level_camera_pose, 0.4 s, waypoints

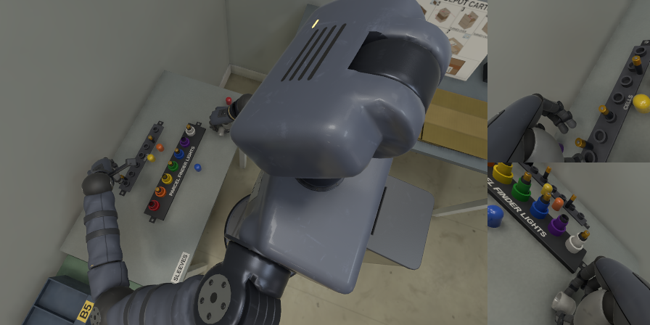R -89 896 460, 0 100 1, -98 0 18, 11, tips 15 29 124, 15 65 125, 7 45 62, -10 43 56, -22 42 51. L -445 840 255, 0 100 0, 63 0 -78, 35, tips 15 -21 124, 24 -72 125, 7 -72 126, -10 -40 66, -21 -39 60. Base. Camera 1777, 0 94 34, 100 0 0
R478724365500600501402500518011t500500500i500500500m500500500r500500500l500500500 L389710314500600500563500422035t500500500i500500500m500500500r500500500l500500500 B500500500

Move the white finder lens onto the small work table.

R478724365500600501402500518013t500498500i500501500l501499500
